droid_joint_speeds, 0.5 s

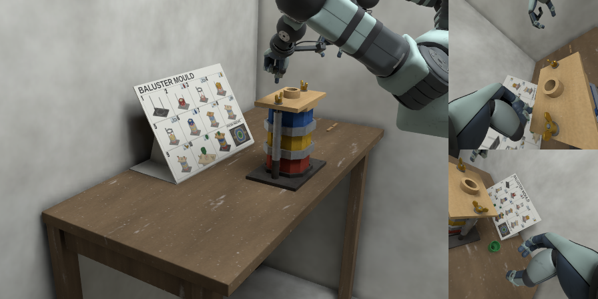R joints 156 71 54 122 70 -12 -56, 433 -292 322, 0 1 -100, 94 34 0, 38, tips 12 14 105, 20 64 105, 5 64 106, -8 34 55. L joints 133 38 64 123 37 3 -46, 464 37 295, 13 -12 -98, -69 70 -18, 0, tips 18 -37 68, 15 -41 105, 5 -37 63, -8 -34 55. Torso joints 750. Base. Camera -103 1221 598, 49 -79 -36, -85 -53 0

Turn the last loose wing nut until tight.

[0.00, 0.00, 0.00, 0.00, 0.00, 0.00, 0.00, 0.53, 0.000, 0.000, 0.000, 0.000, 0.000, 0.000, 0.000, 0.000, 0.000, 0.000, 0.000, 0.000, -0.11, 0.02, -0.07, 0.03, -0.09, 0.11, -0.08, 1.00, 0.000, 0.000, 0.000, 0.000, 0.000, 0.000, 0.000, 0.000, 0.000, 0.000, 0.000, 0.000, 0.000, 0.000, 0.000, 0.000]
